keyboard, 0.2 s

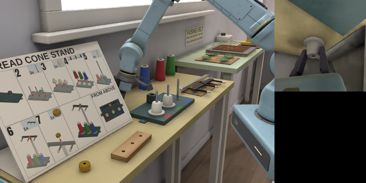R -66 386 1002, -25 97 -6, 21 0 -98, 35. Camera 420, 0 32 95, 100 1 0

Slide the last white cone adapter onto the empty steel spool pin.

> x6
